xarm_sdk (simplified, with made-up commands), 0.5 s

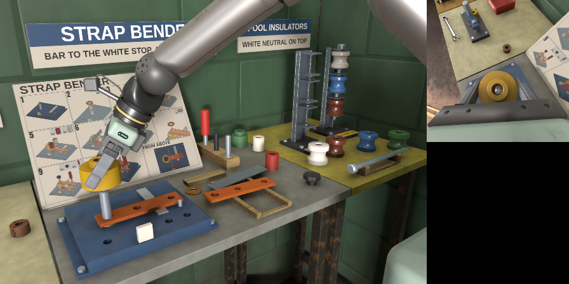R 527 521 138, 20 55 -81, 94 -35 0, 75. Camera -101 646 404, 80 -50 -33, -54 -84 -2
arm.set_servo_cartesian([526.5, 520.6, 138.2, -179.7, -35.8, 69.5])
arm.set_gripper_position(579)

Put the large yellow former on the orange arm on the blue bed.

arm.set_servo_cartesian([525.3, 519.2, 128.0, -180.2, -36.1, 70.2])
arm.set_gripper_position(498)
